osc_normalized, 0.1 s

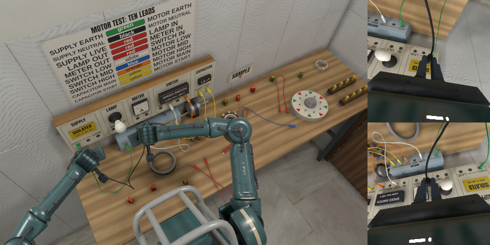R 543 -66 296, 57 -1 -82, -1 100 -1, 12. L 547 146 302, 57 1 -82, 0 100 1, 12. Base. Camera -81 71 1288, 50 -27 -83, -48 -88 -1

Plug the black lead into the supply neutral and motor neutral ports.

[0.000, 0.000, 0.000, 0.000, 0.000, 0.000, 1.00, 0.000, 0.000, 0.000, 0.000, 0.000, 0.000, 1.00, -0.006, 0.005, 0.000]
